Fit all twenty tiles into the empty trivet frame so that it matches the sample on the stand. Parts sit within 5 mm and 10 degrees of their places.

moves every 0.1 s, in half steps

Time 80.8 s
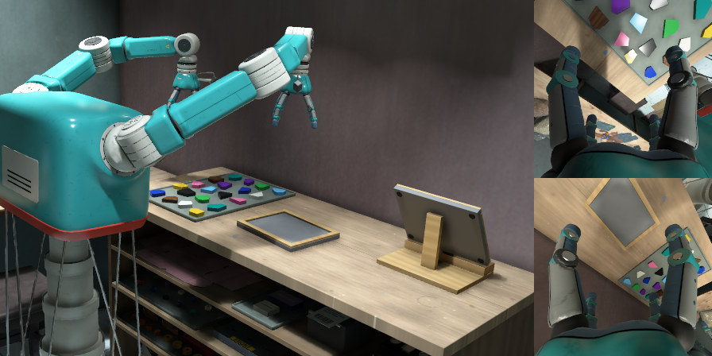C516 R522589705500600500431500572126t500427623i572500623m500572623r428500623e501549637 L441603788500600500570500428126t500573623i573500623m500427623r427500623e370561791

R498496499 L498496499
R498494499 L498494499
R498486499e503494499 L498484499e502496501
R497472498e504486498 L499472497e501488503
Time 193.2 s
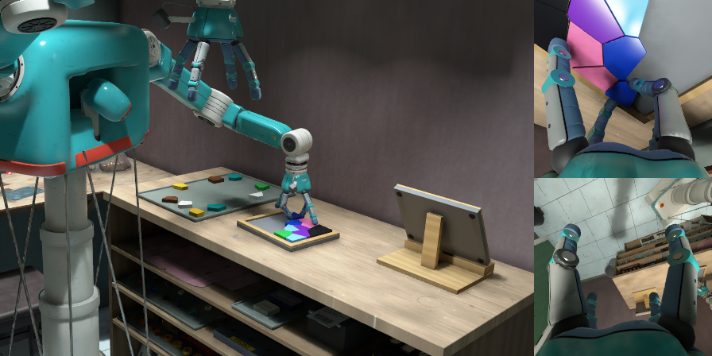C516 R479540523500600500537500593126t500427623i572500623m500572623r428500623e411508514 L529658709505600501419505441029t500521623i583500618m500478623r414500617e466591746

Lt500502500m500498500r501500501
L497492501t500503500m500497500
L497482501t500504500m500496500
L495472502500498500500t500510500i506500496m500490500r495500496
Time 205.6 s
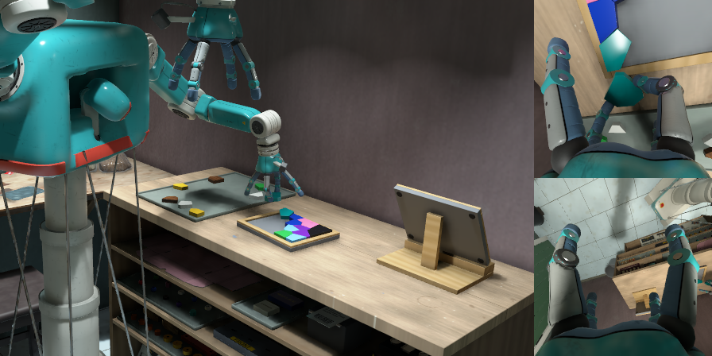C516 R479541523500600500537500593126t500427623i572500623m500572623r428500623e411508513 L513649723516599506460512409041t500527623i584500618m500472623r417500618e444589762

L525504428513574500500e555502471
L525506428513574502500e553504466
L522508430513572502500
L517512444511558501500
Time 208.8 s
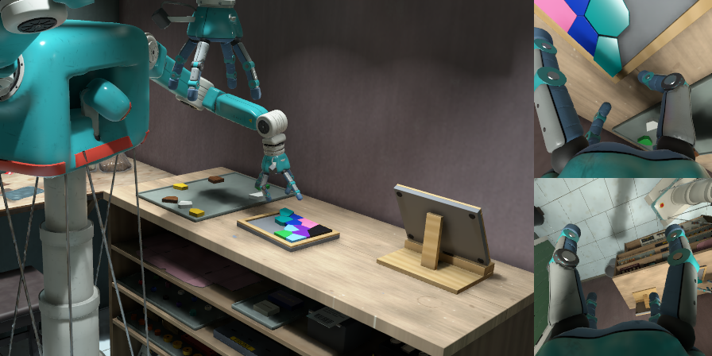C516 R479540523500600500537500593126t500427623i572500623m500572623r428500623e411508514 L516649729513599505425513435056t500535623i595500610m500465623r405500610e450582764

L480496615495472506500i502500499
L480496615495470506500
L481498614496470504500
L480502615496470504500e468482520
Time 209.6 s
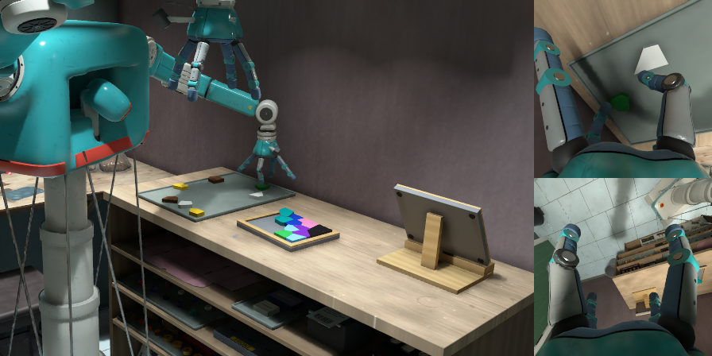C516 R479540523500600500537500593126t500427623i572500623m500572623r428500623e411508514 L507652779503600501460502408056t500535623i595500610m500465623r404500609e438573773

L485520584497476505500
L490522555500484504500
L493516528501492503500
hold
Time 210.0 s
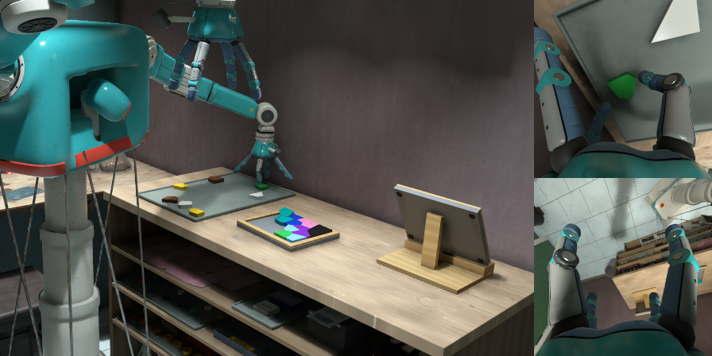C516 R479540523500600500537500593126t500427623i572500623m500572623r428500623e411508514 L505656789500600500469500405056t500535623i595500610m500465623r404500609e440576772

hold
hold
L500508500500498500500t500495500m500505500
L498520499
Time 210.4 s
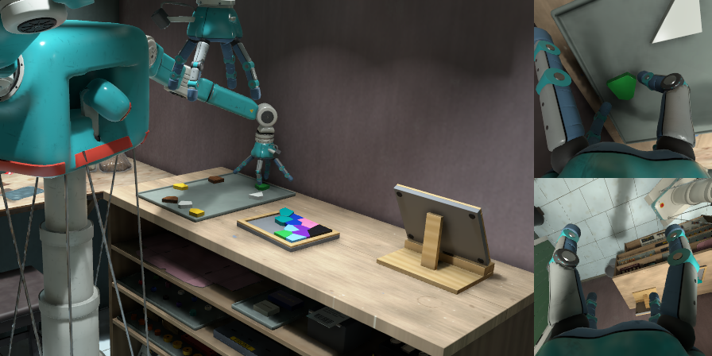C516 R479540523500600500537500593126t500427623i572500623m500572623r428500623e411508514 L505657789500600500470500405052t500533623i595500610m500467623r404500609e440576771

L498526499t500495500m500505500
L498526499t500495500m500506500
L497516501t500495500m500505500
Lt500495500m500506500
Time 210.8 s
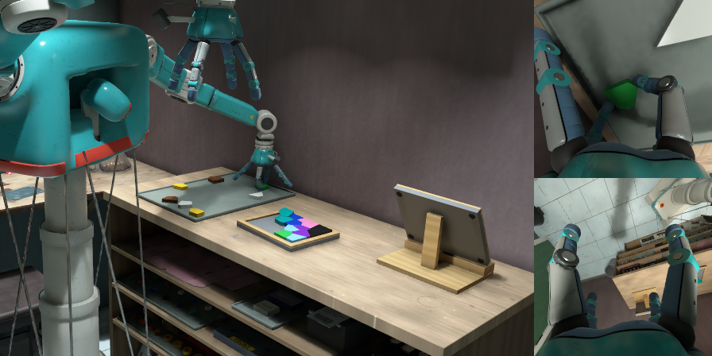C516 R479540523500600500537500593126t500427623i572500623m500572623r428500623e411508514 L505661789500600500470500405040t500527623i595500610m500473623r404500609e441579770

Lt500495500m500506500
L500494500t500498499m500503499
L500482500t500496498i499500500m500506497r503500502
L499468497i498500502r504500503
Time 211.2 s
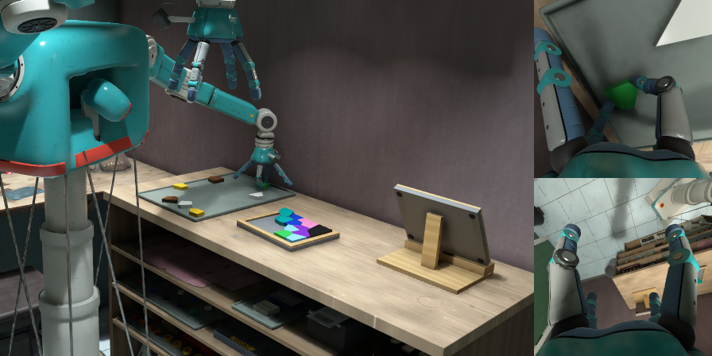C516 R479540523500600500537500593126t500427623i572500623m500572623r428500623e411508514 L505659789500600500470500405038t500526623i594500611m500474623r406500610e441578770

L500460478501510498500t500494499i498500502m500507498r505500504
L504460453500524496500i499500501r504500503e479480514
L508466421501536494500
L508474399501544494500t500495498i499500501m500508498r504500503
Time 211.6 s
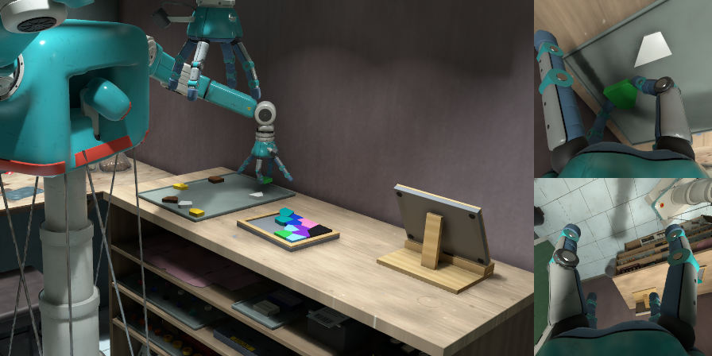C516 R479540523500600500537500593126t500427623i572500623m500572623r428500623e411508513 L507652776504600501452502412037t500525624i592500612m500474624r410500613e437574773

L508480386503548495500
L510484386503546495500i498500501r504500503
L511486385501546494500e515510492
L510490382503548495500e521520486
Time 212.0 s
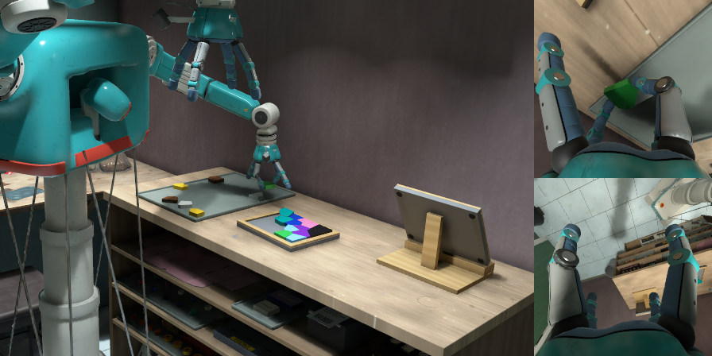C516 R479541523500600500537500593126t500427623i572500623m500572623r428500623e411508513 L509650751508600501425506435037t500525623i589500614m500474624r414500616e439573773

L509492384504546493500i496500502m500509497r502500501
L511494385504546493500i495500503
L509496384504546493500
L509498384505546494500t500494498r501500501e543538463
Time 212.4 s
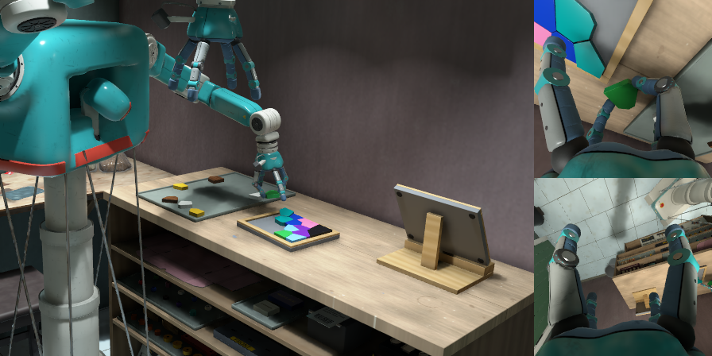C516 R479540523500600500537500593126t500427623i572500623m500572623r428500623e411508513 L511649726513599501407513464037t500525623i585500616m500475623r416500617e446578768

L508500386507546495500i498500502e547542456
L511502385507546495500e550540449
L511504385507546495500e552540441
L508510390507544495500e547538437
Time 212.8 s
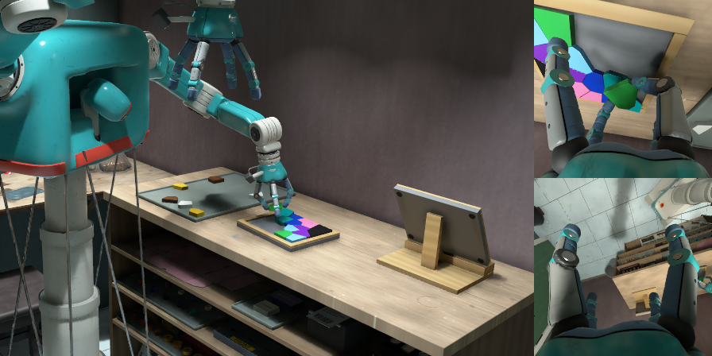C516 R479540523500600500537500593126t500427623i572500623m500572623r428500623e411508514 L514650701518598502402518499037t500525623i584500618m500475623r416500618e457587757

L505516413505536494500e536532446
L504518439504528496500e522524460
L501512471
L500502491500504500500
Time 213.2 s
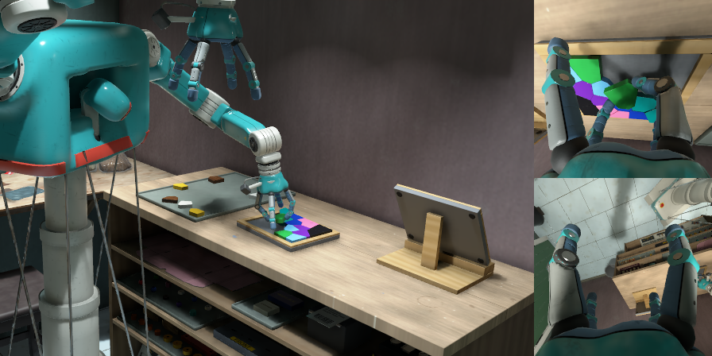C516 R479540523500600500537500593126t500427623i572500623m500572623r428500623e411508513 L515654690520598501403520515037t500525623i584500618m500475623r416500618e462592748

L497498501
hold
hold
L498504504497502501500
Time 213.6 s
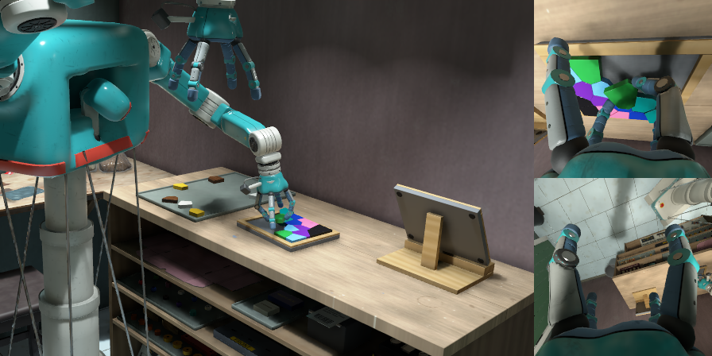C516 R479540523500600500537500593126t500427623i572500623m500572623r428500623e411508513 L515654690520598501403519516037t500525623i584500618m500475623r416500618e462592748

L499510506495502502500
L500516504495502502500
L499520502
L499514502
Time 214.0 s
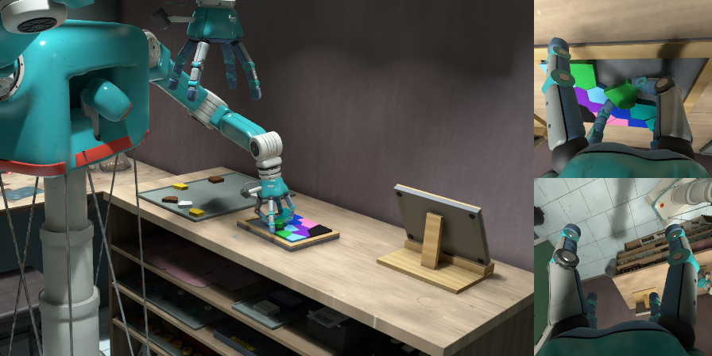C516 R479540523500600500537500593126t500427623i572500623m500572623r428500623e411508513 L515658691518598498403518516037t500525623i584500618m500475623r416500618e461592749

L504502502
hold
hold
hold
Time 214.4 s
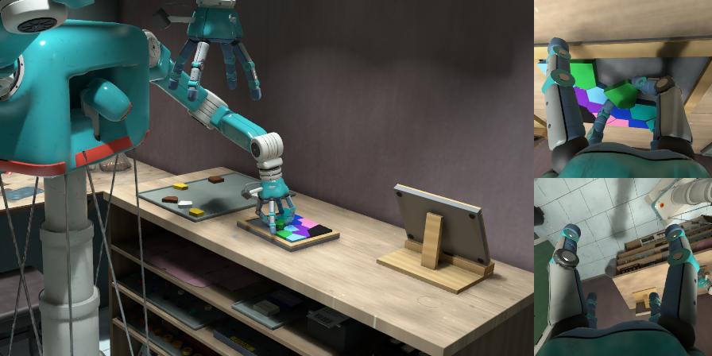C516 R479540523500600500537500593126t500427623i572500623m500572623r428500623e411508513 L515658691519598498403519517037t500525623i584500618m500475623r416500618e461593748

L502498501
hold
hold
hold
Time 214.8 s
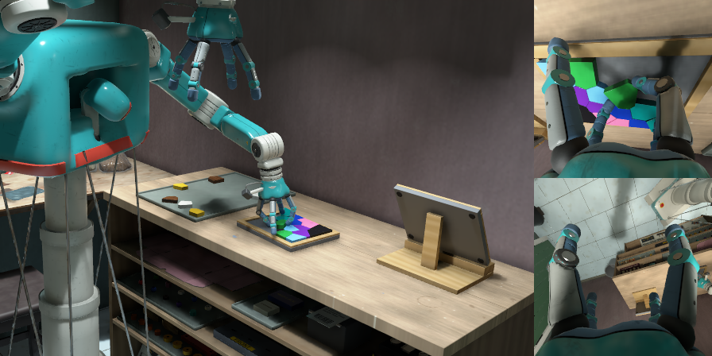C516 R479540523500600500537500593126t500427623i572500623m500572623r428500623e411508513 L516658691519598498403519517037t500525623i584500618m500475623r416500618e461593748

Lt500497499m500505499
L499494502t500501500m500501500
Lt500502500m500498500
L500492500t500503500m500497500
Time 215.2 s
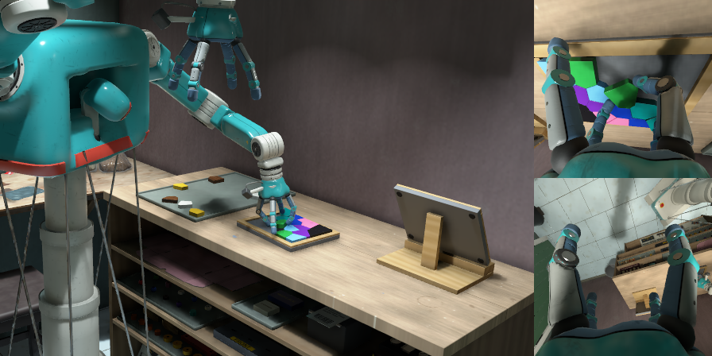C516 R479540523500600500537500593126t500427623i572500623m500572623r428500623e411508513 L516658691519598498403519517040t500527624i584500618m500473624r416500618e462592748

L498482499t500503500m500496500
L495472502500498500500t500505500i504500498m500495500r497500498
L480468513498482504500i508500494r492500495
L459468529495464506500i508500494r490500493
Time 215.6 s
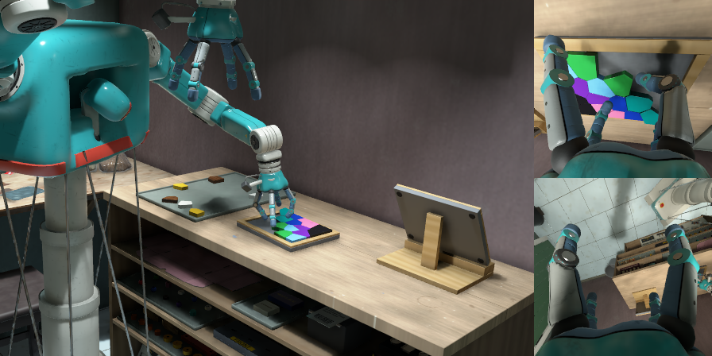C516 R479541523499600500537500593126t500427623i572500623m500572623r428500623e411508513 L513653693517598499402517508049t500532624i588500615m500469624r412500615e461590750

L436472544490448506500i507500494m500499499r491500493e447494547
L416480556490436506500i506500495e426496555
L407488561492430507500i505500496r497500497e417492554
L409490562491428509500r497500497e414488551
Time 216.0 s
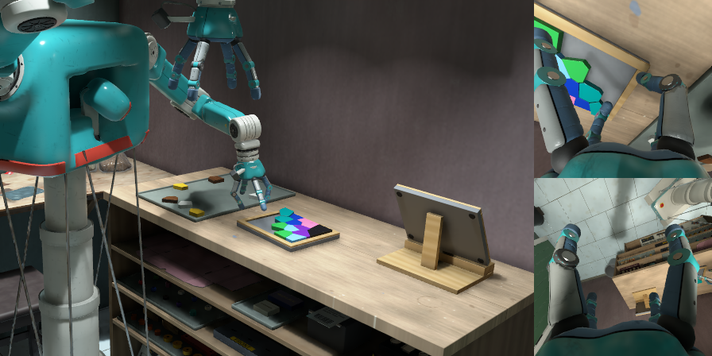C516 R479540523500600500537500593126t500427623i572500623m500572623r428500623e411508514 L495649704513599499409512461050t500532624i596500609m500468623r407500611e447589761

L409494562491428509500e408486546
L406498563494428508500e401484542
L406500563496428507500e395482535
L406502563496428509500e391482526
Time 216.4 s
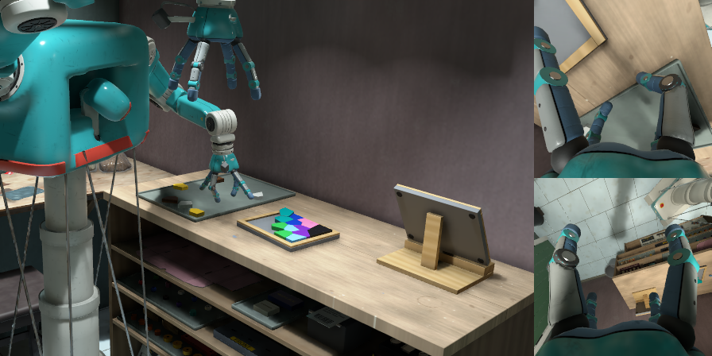C516 R479540523499600500537500593126t500427623i572500623m500572623r428500623e411508513 L475649718508600500442504419050t500532624i596500608m500468623r407500611e426585771

L409506562496428507500e384482518
L409510562496428507500e380480507
L409512562498430508500e378480497
L411516558499432506500
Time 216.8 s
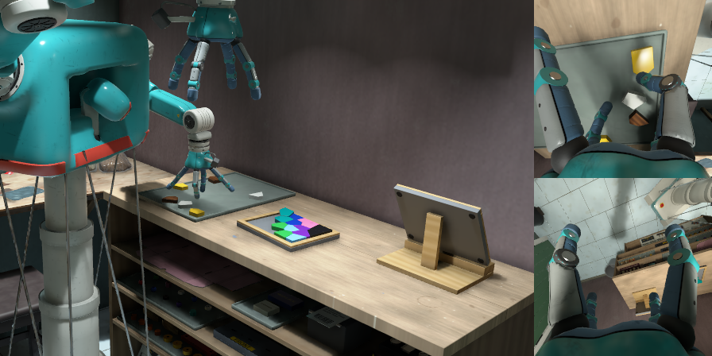C516 R479540523499600500537500593126t500427623i572500623m500572623r428500623e411508513 L456652731502600500491500400050t500532624i596500608m500468623r407500611e400581772

L429520547502444505500
L453522532503460504500
L479514516501478503500
L494504504
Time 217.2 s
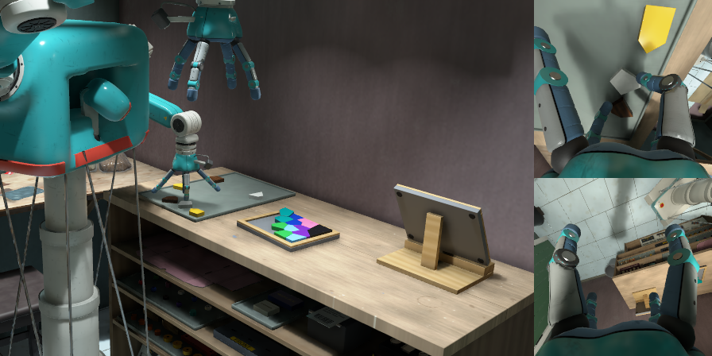C516 R479540523500600500537500593126t500427623i572500623m500572623r428500623e411508513 L447655736500600500517500401050t500532624i596500608m500468623r407500611e386579769

hold
hold
hold
hold
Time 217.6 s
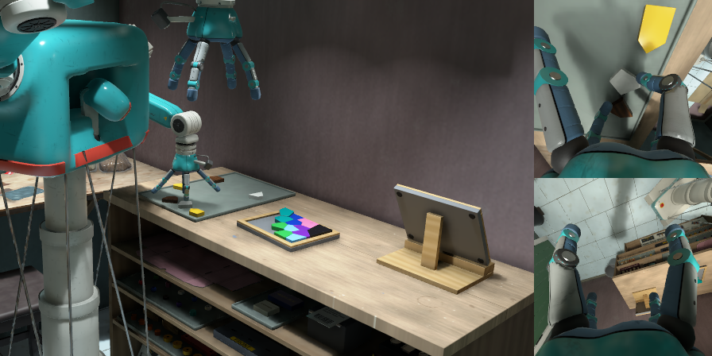C516 R479540523500600500537500593126t500427623i572500623m500572623r428500623e411508513 L447656736500600500516500401050t500532624i596500608m500468623r407500611e386579769

hold
L503498499
hold
hold
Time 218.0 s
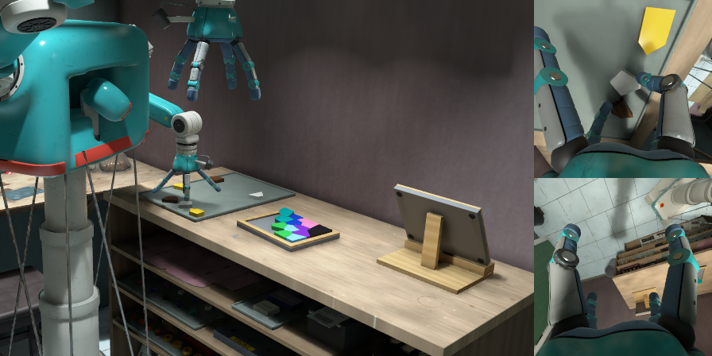C516 R479540523500600500537500593126t500427623i572500623m500572623r428500623e411508513 L447656736500600500516500401050t500532624i596500608m500468623r407500611e386580769

hold
L499512497t500494499m500504500r497500497
L500524496
L500528496m500504500
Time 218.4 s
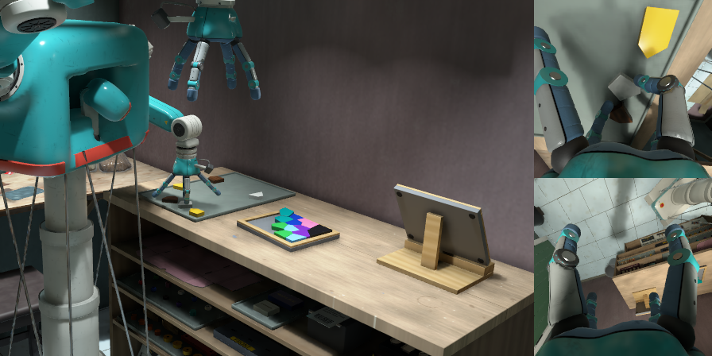C516 R479540523500600500537500593126t500427623i572500623m500572623r428500623e411508513 L448659735500600500516500401043t500527623i596500608m500471623r407500611e387581768

L498526499t500495500m500504500
L498516499m500504500r497500497
L500504500t500496500m500504500
Lt500496500m500504500
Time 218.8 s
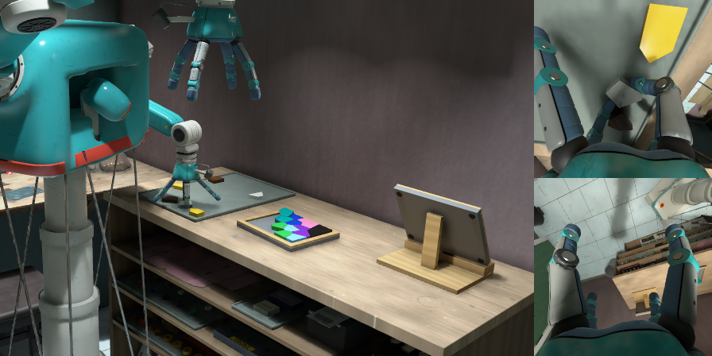C516 R479540523500600500537500593126t500427623i572500623m500572623r428500623e411508513 L448662735500600501516501401034t500523623i596500608m500475623r407500612e387583767

L500496500t500496500m500504500
L500482500t500501500m500501500
L501468498500498500500t500497499i499500501m500506498r498500498
L512462490500482500500t500497498i497500503r499500500
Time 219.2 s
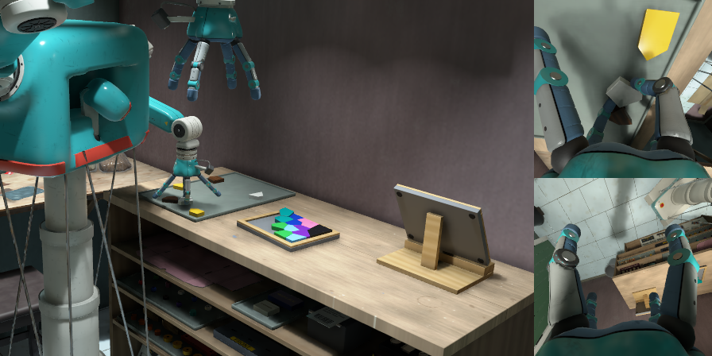C516 R479540523500600500537500593126t500427623i572500623m500572623r428500623e411508513 L448658735500600501518501402032t500522623i596500609m500477623r408500612e387582768

L528464476501462498500t500495498i495500504m500506498r501500501
R500498500 L550468458501442498500i495500504r501500501
L565474445501430498500m500506498r502500502e549592451
L573480438501426498500i495500503e574586454
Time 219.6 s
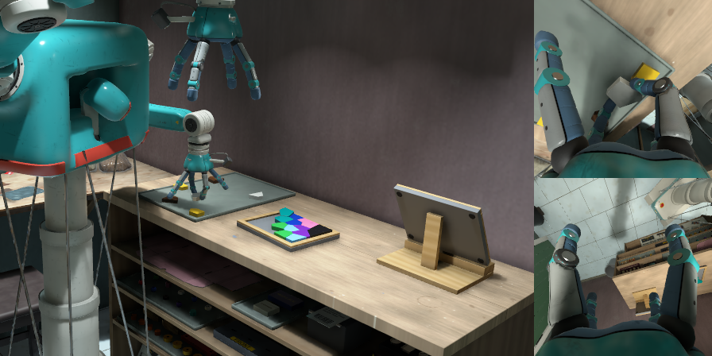C516 R479540523500600500537500593126t500427623i572500623m500572623r428500623e411508513 L460652725501600501558500419031t500522623i591500613m500477623r409500613e394594762

L574484437501424498500i495500504r502500502e598554478
L576488437500424496500i495500504e614528492
L576492437500424496500i495500503e616518491
L574494437499422497500i499500500e615512484
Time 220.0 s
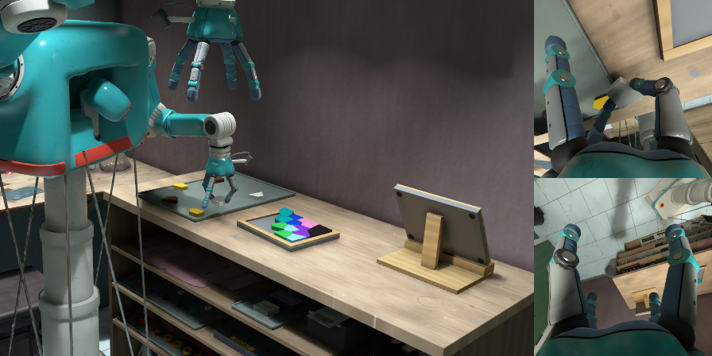C516 R479540523500600500537500593126t500427623i572500623m500572623r428500623e411508513 L476650712502600503593499462031t500522623i585500618m500477623r412500615e417603758

L573494438499424497500e610506477
L574496437498424495500i499500500e606502471
L573498438498424495500e602498466
L574500437498422495500e600492461
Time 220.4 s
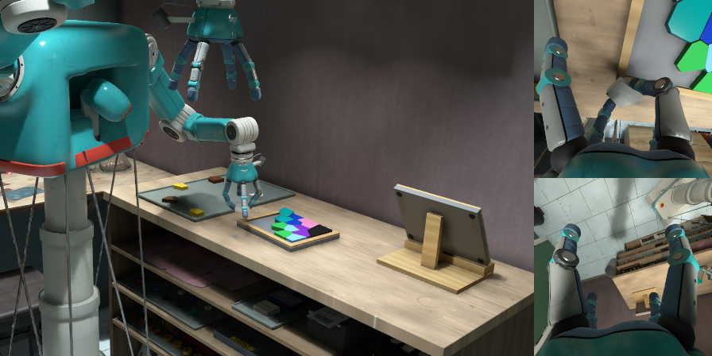C516 R479541523500600500537500593126t500427623i572500623m500572623r428500623e411508514 L492650699504600505598496518031t500522623i584500617m500477623r412500615e440604752

L573502438498424495500e594486455
L573506438498422495500e587488447
L568510440498426495500e573492443
L555514454498440495500e548502448
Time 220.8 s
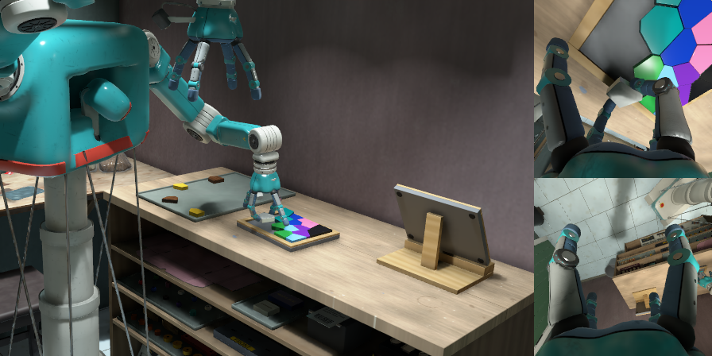C516 R479541523500600500537500593126t500427623i572500623m500572623r428500623e411508513 L508652686505600507574492567031t500522623i583500617m500477623r412500615e459601741

L535518471497458496500
L516512486499476497500
hold
hold
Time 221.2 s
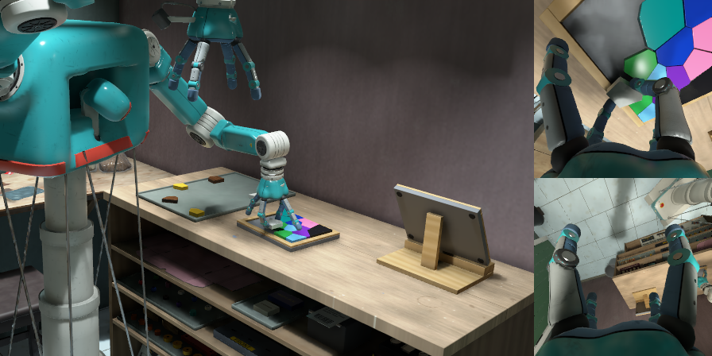C516 R479540523500600500537500593126t500427623i572500623m500572623r428500623e411508514 L512655683505600507563491577031t500522623i583500617m500477623r412500615e462603735

L497498501
hold
hold
hold
